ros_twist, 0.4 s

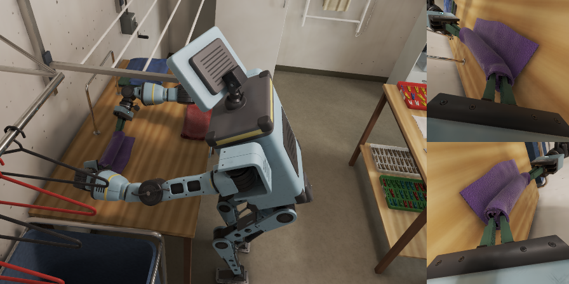R 694 -189 818, 10 79 -60, 28 56 78, 12. L 697 73 811, 7 -78 -62, -25 59 -77, 11. Base. Camera 127 1046 1994, 4 -73 -69, -99 -12 6

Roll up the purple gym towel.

right_twist: {linear: {x: -0.003, y: -0.028, z: 0.004}, angular: {x: 0.00, y: 0.00, z: 0.00}}
right_gripper: {position: 0.012}
left_twist: {linear: {x: -0.002, y: 0.029, z: 0.005}, angular: {x: 0.00, y: 0.00, z: 0.00}}
left_gripper: {position: 0.012}
cmd_vel: {linear: {x: 0.000, y: 0.000}, angular: {z: 0.000}}
